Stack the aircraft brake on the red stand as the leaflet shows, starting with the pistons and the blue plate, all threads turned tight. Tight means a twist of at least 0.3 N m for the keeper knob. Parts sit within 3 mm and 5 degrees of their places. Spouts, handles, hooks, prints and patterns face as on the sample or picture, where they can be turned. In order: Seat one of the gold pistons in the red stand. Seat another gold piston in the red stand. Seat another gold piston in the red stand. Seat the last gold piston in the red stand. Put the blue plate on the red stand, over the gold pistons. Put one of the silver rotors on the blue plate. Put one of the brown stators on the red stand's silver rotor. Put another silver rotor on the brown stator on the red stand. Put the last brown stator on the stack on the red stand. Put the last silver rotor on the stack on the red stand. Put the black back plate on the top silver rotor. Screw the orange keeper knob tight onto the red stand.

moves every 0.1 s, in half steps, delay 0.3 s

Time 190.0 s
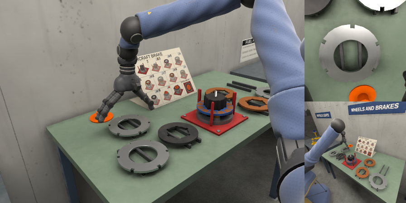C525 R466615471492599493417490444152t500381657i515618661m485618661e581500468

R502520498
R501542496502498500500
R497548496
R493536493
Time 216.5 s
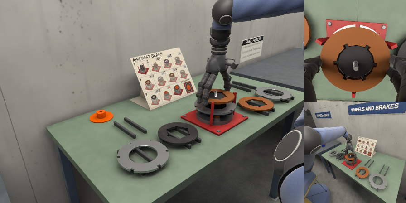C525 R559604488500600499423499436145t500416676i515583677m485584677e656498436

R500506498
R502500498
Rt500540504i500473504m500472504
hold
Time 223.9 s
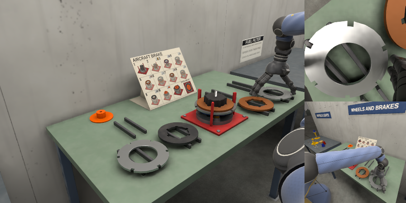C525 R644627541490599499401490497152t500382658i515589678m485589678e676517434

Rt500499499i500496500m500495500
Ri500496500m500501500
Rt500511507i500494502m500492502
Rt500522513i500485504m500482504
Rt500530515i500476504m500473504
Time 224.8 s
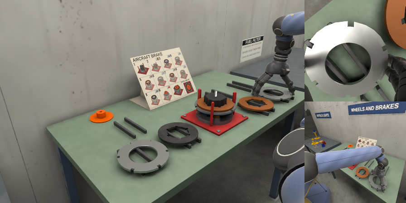C525 R644627541490600499400490497152t500388663i515580679m485580678e676517434

hold
Rt500543519i500483503m500482503
Ri500479503m500480503
hold
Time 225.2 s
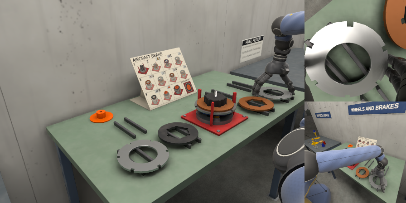C525 R644627541492600499400492497152t500387663i515578677m485579677e675516434

Rt500538516i500474504m500475504
Ri500474504
Rt500536515m500475504
Ri500475504
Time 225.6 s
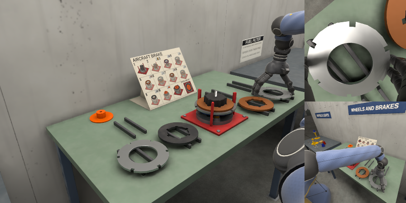C525 R644627541493600499400493497152t500391666i515583676m485583676e675516434

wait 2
Rt500529514i500486504m500486504
Rt500540516i500476505m500476505
Rt500551517i500467505m500467505
Rt500549516i500465505m500464505
hold
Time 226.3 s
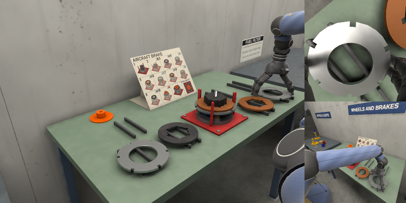C525 R644627541493600499400493498152t500392667i515584676m485585676e675516434

hold
Ri500483504m500484504
Ri500482504m500481504
Rt500547515i500481504
Rt500543514i500477505m500476505
Rm500475506
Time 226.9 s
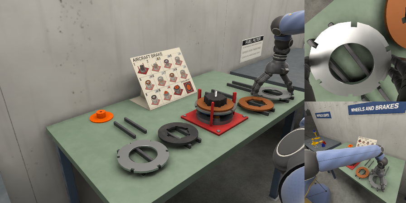C525 R644626541493600499400493498152t500395669i515587675m485588675e674515434

Rt500540513m500476506
Ri500476506
hold
hold
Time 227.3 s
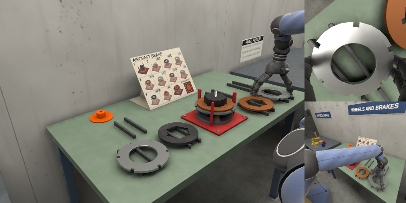C525 R644626541494600499400494498152t500398671i515590674m485591674e674515434

R498500498
R498496498
R496492499
R496488499
R498486498
R498482498
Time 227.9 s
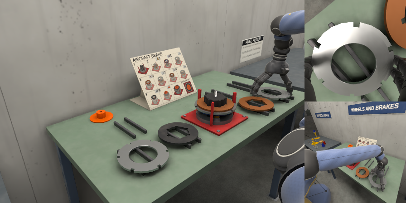C525 R644626541493600499400493497152t500399671i515591674m485591674e674515434

hold
hold
hold
R500478498
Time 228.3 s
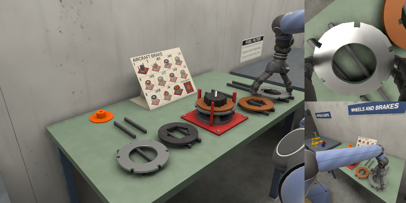C525 R644625541491600499400491497152t500401672i515592673m485593673e675515434

R500466498
R497458496
R493450495500496500500
R487450492500494498500
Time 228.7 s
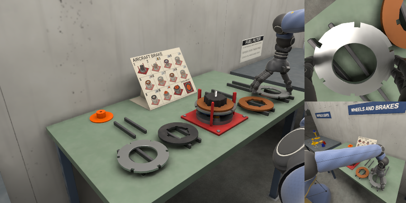C525 R644624541490599499401490497152t500401672i515592673m485593673e675515433

R478456487500494498500
R469460478500492500500
R460462471502490500500
R449462466502488498500
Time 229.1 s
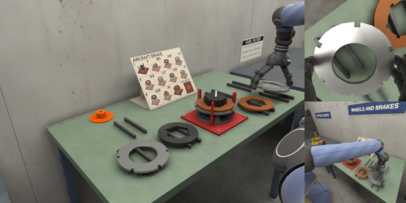C525 R642615540490600499401490494152t500401672i515592673m485593673e672510431

R440464461500488498500
R432466456500488498500
R425466451500486500500
R418462446500484500500
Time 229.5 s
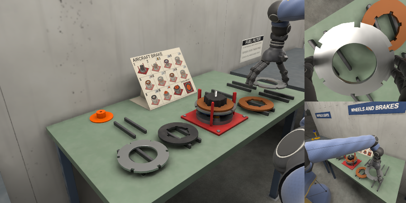C525 R634609535491600499401491488152t500401672i515592673m485593673e671506428

R414460441500482498500
R409460439500482498500
R407460440500482500500
R408460442500480500500
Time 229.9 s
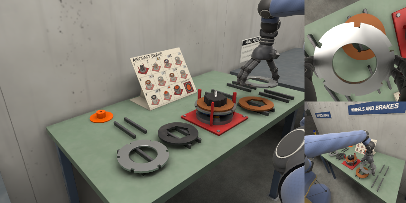C525 R616603524493600499403493476152t500401672i515592673m485593673e670501424

R410460441500482500500
R412460441500482500500
R416460442500482500500e472482506
R423464448498484500500e472482506
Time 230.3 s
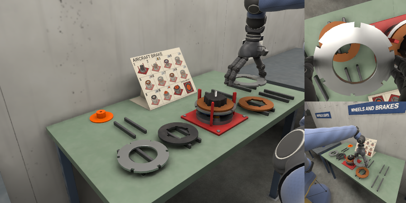C525 R596596511496600499408496462152t500401672i515592673m485593673e666496421

R429466453498486500500e475484507
R436470458500488502500e479488509
R442474461500488502500e481492509
R451482466500490502500e483496512
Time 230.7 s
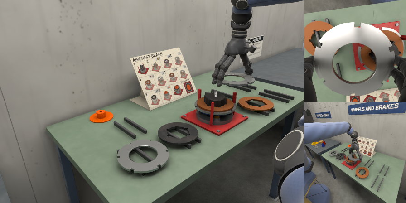C525 R579590500498600499413497451152t500401672i515593673m485593673e660492421

R458488471500492500500e484498514
R464498474500492500500e488502518
R469504478500494502500e492508519
R478512483500494502500e496510519
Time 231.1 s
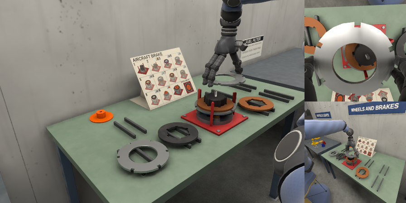C525 R567587492498600499417498444152t500401672i515593673m485593673e656489422

R482518486500494500500
R489526489500494500500e509534541
R493532493500494502500e521556556
R499530496500494502500
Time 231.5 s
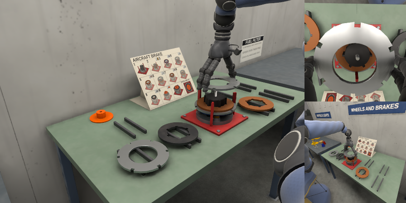C525 R561590489498600499420498440152t500401672i515593673m485593673e654489425

R499522496
R499506494
hold
hold
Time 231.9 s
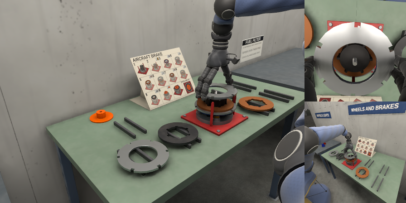C525 R559599488498600499423498437152t500401672i515593673m485593673e657497433

hold
hold
R502490498
R504490497
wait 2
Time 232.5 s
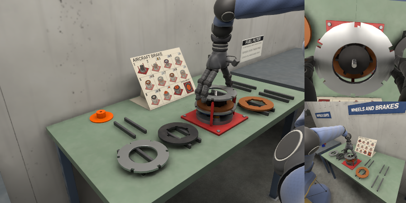C525 R559600488498600499423498437152t500401672i515593673m485593673e657498434

hold
R502496498
R502502498
R502506498
R502506498
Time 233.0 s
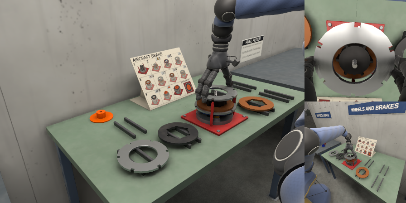C525 R559600488498600499423498437152t500401672i515593673m485593673e658498434

R502506498
R500508498
R500510498
R502510498
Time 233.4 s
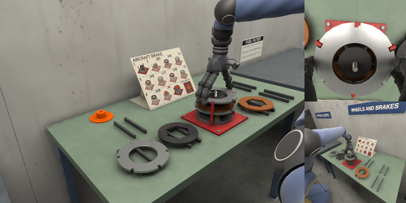C525 R559603488498600499423498436152t500401672i515593673m485593673e658500435

R501510496
R501510496
R502508498
R502504498
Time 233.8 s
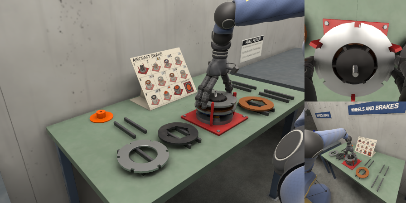C525 R559607488498600499423498436152t500402673i515593673m485593673e658502437

hold
hold
hold
R500490498
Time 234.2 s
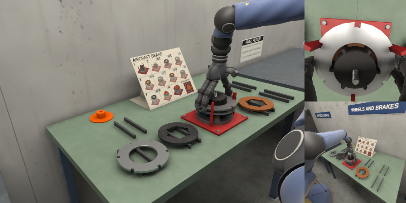C525 R559611488498600499423498436152t500401673i515593673m485593673e659504439

hold
hold
R500490498
hold
hold
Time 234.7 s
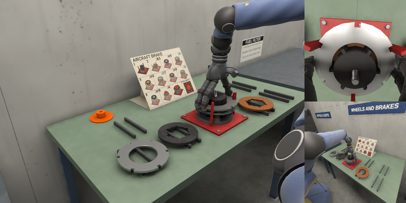C525 R559611488498600499423498436152t500401673i515593673m485593673e659504439

R502498498t500527510i500480506m500480506
Rt500509504i500493502m500493502
Rt500499500i500501500m500501500
Rt500499500i500502500m500502500
R500496498t500498499i500503500m500503500
R500492498t500497498i500503500m500503500
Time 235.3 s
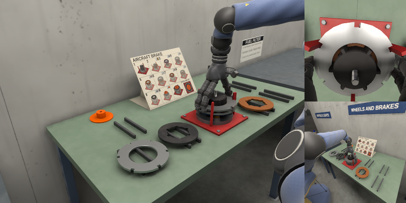C525 R559612488498600499423498436152t500401672i515593673m485593673e659504440

R500466498t500493494i500509497m500509497
R504436497t500489491i500512494m500511494
R517416504t500495496i500508496m500508496
R532414512500502500500t500500501i500503498m500503498
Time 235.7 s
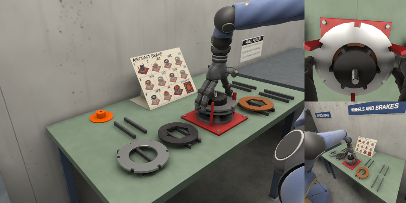C525 R559610488498600499423498436152t500397670i515598672m485598672e659504440

R557434523500506500500t500503503
R579456534500508498500i500499500m500499501
R592478540500508498500
R592492540500508498500t500501500m500499500e522498469
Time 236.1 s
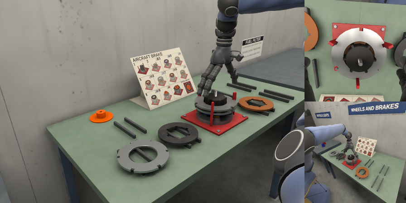C525 R564594490498600500422498437152t500391666i515607668m485607668e659497431

R594498540500508498500m500499500e521500473
R594498538500508498500e517502480
R592504538500508498500e516504486
R590514539500508498500e515508492
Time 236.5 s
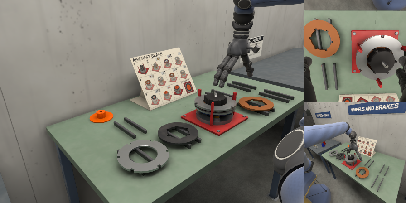C525 R584590498498600499418497442152t500393667i515606668m485606668e665496422

R579536536500508498500
R564558530502508498500
R541572519502508498500
R519574508500506498500
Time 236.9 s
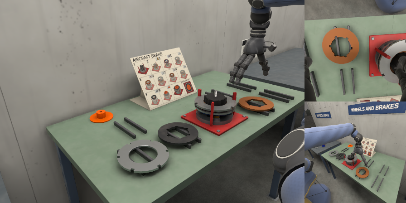C525 R603592507497600498415496447152t500393667i515606668m485606668e669496417

R504564501500504498500
R500548498502504498500
R498524498
hold
